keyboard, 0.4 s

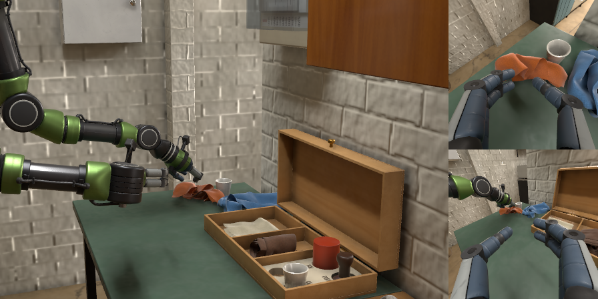R -173 375 1352, 40 21 89, 91 0 -41, 34, tips 0 -26 145, 12 25 147, -12 25 146. L -113 499 1777, 23 64 73, 89 17 -43, 28, tips 0 23 145, 12 -22 147, -12 -22 147. Base. Camera 586, 0 23 97, 100 0 0

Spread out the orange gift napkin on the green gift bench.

L> a5 w9 i5 e2 j9 x1
